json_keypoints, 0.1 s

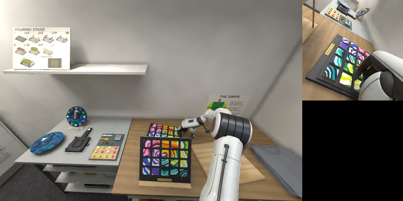R 653 -119 75, 1 6 -100, 34 94 6, 45, tips 21 21 173, 21 113 176, 9 62 105, -14 57 94, -30 56 84. Base. Camera 33 158 792, 87 2 -50, 3 -100 0
{"arm": {"points": [652.2, -125.7, 195.1, 641.9, -149.4, 73.4, 664.4, -88.2, 77.1], "thumb": [21.3, 20.6, 173.2], "index": [20.9, 112.8, 176.1], "middle": [9.1, 61.6, 105.0], "ring": [-13.6, 57.1, 93.5], "little": [-30.0, 55.6, 84.5]}, "base": [0.0, 0.0, 0.000]}

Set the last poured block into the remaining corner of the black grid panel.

{"arm": {"points": [675.5, -154.8, 215.3, 658.8, -190.6, 93.9, 695.0, -111.7, 96.7], "thumb": [22.3, 4.6, 176.2], "index": [20.9, 129.8, 178.1], "middle": [9.1, 61.6, 105.1], "ring": [-13.7, 57.2, 93.8], "little": [-30.4, 55.6, 84.7]}, "base": [0.1, -0.2, 0.000]}
